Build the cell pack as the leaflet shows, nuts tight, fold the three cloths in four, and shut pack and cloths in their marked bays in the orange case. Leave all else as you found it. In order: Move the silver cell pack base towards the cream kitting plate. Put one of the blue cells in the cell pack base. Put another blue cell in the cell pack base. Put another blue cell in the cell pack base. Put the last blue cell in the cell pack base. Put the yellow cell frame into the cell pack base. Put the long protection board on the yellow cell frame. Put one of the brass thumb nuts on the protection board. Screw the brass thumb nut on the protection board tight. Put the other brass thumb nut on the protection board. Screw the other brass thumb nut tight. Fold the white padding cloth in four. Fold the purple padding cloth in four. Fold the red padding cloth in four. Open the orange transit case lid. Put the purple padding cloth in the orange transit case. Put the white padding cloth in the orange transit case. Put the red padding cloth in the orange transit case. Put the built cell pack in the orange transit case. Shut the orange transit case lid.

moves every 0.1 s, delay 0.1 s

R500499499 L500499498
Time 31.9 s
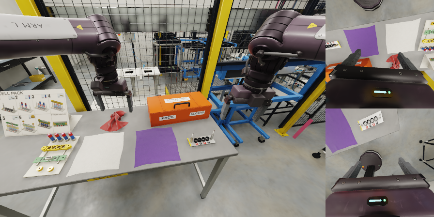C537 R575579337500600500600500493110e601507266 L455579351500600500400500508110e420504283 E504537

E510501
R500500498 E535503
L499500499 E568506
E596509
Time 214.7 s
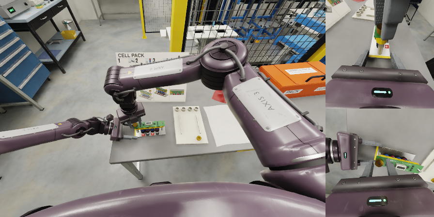C553 R469636327500600500589500546037e538542312 L468654326589545509510500401064e383566267 E494553

R500499498500455500500e495487496
R501499499500451500500
R502499499500450500500
R502500499500450500500e493485494
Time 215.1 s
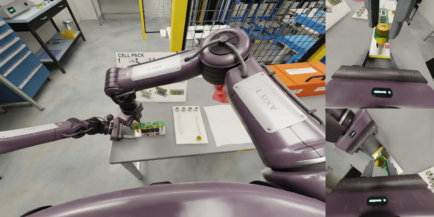C553 R469636327500600500531500595037e536536310 L468654327589545509510500401064e383566267 E494553

R501499499500450501500
R501499499500450501500
R501499499501450500500
R501499498501450500500e494495496
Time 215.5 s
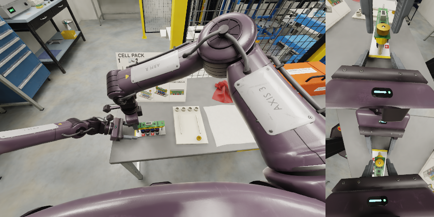C553 R469636327500600500465500594037e534531308 L468654327589545509510500401064e383566267 E494553

R501499499500451500500e497501499
R502499499500451500500e500504501
R502499499500450500500e500504501
R501499499500450500500e498502500
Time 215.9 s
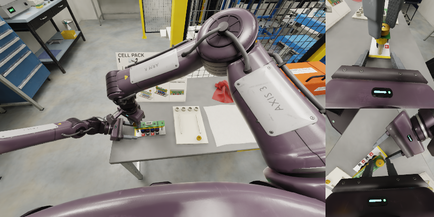C553 R469635326500600500406500535037e533529308 L468654327589545509510500401064e383565267 E494553

R501499499500450500500e498501500
R501500499500450500500e498502500
R501500499500450500500e498501499
R501499499500450500500e498500499
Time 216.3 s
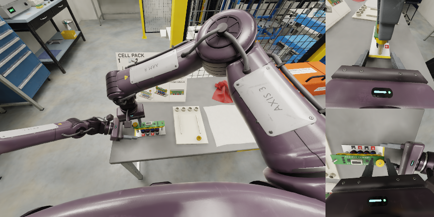C553 R469636327500600500405500469037e533529308 L468654327589545509510500401064e383566267 E494553

R501499499500450501500e499501500
R501499499500450501500e499501500
R502499499500450500500e498502500
R502499499500450500500e498502500
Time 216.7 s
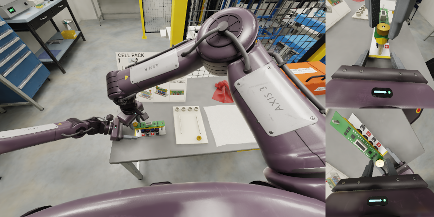C553 R469636327500600500453500412037e533529307 L468654327589545509510500401064e383566267 E494553

R501499498500450500500e498503500
R501499499500450500500e499504501
R501499499500450500500
R502500499500450500500e497500499
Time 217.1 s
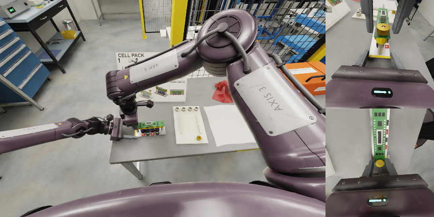C553 R469636327500600500528500404037e533529308 L468654327589546509510500401064e383566267 E494553

R501500498500450500500e500504501 L501499499
R501499499500451500500e498500499
R501499499500452500500
R501499499500461500500
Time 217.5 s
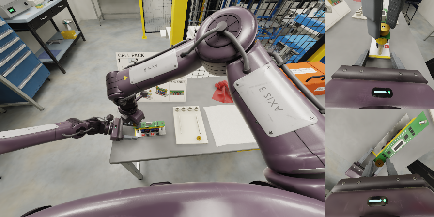C553 R469636327500600500586500450037e533528307 L468654327589545509510500401064e383566267 E494553

R501499499500472500500
R502499499500485500500
hold
hold
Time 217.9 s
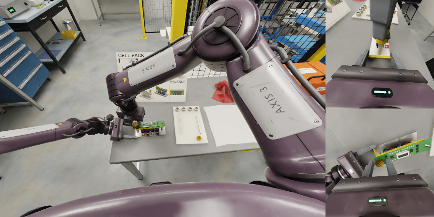C553 R469636327501600500599499484037e530525305 L468654327589545509510500401064e383566267 E494553

hold
R501499499500500501464
hold
hold
hold
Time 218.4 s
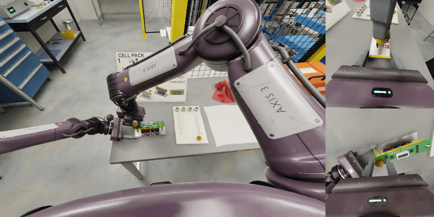C553 R469636327500600500599500484037e531525305 L468654327589545509510500401064e383566267 E494553

hold
hold
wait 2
R502499499500508500500
R502499499500517500500
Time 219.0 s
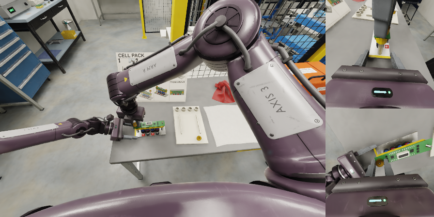C553 R469636327500600500599500484024e531525305 L468654327589545509510500401064e383566267 E494553

R502499499500526500500
R502499499500533500500
R502499499500536500500
R502499499500536500500
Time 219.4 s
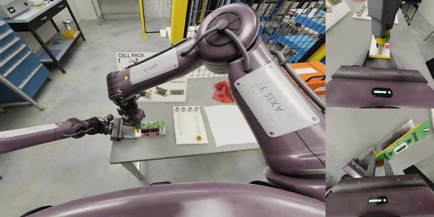C553 R469636327500600500582500443024e533529308 L468654327589545509510500401064e383566267 E494553

R502499499500536500500
R502499499500536500500
R502499499500536500500
R502499499500535500500
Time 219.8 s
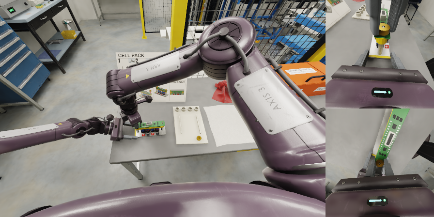C553 R469636327500600500546500411024e535533309 L468654327589545509510500401064e383566267 E494553

R502499499500529500500
R502499499500521500500
R502499499500511500500
hold
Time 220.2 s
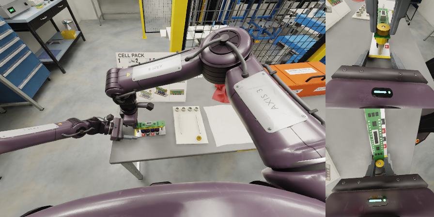C553 R469636327500600500501500400024e537537311 L468654327589545509510500401064e383566267 E494553

hold
R502499499500507500500
R502499499500516500500
R502499499500525500500
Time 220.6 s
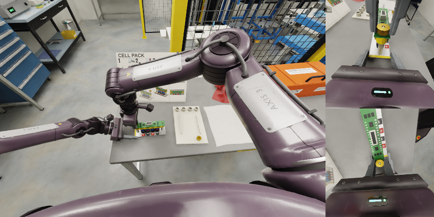C553 R469636327500600500495500400024e537537311 L468654327589545509510500401064e383566267 E494553

R502499499500532500500
R502499499500535500500
R502499499500536500500e497506500
R502499499500536500500e497500499
